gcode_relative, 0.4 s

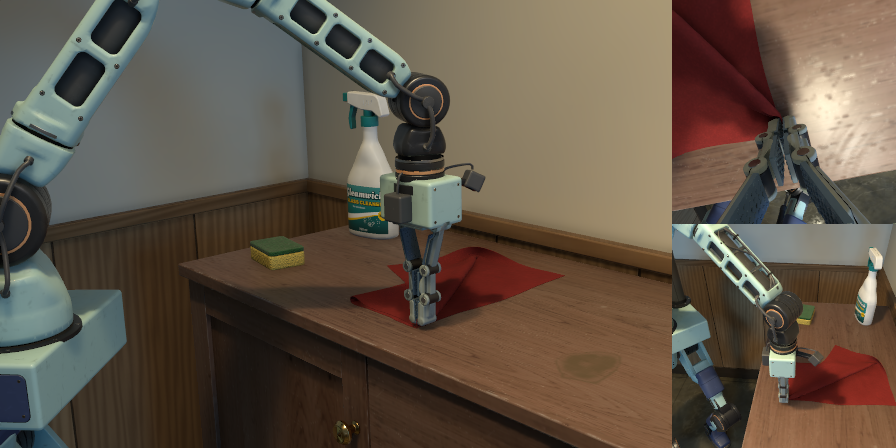R 511 181 26, 0 0 -100, 73 -68 -1, 2. Camera 568 -978 429, -14 96 -24, 99 13 -5

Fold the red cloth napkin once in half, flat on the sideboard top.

G91 G1 X0.1 Y-0.1 Z-0.3 A0.0 B0.0 C0.0 S27.1
